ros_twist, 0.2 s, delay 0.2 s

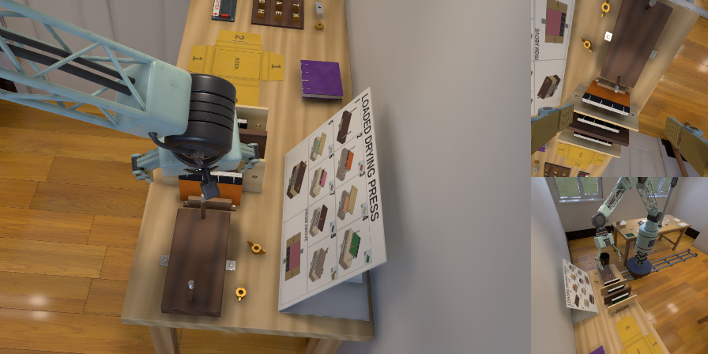R 506 -817 228, 43 8 -90, -21 98 -1, 160. Base. Camera -70 -893 995, 60 -6 -80, 3 -100 10

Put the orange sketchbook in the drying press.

twist: {linear: {x: 0.034, y: -0.038, z: -0.147}, angular: {x: 0.08, y: -0.40, z: -0.38}}
gripper: {position: 0.160}
cmd_vel: {linear: {x: 0.000, y: 0.000}, angular: {z: 0.00}}
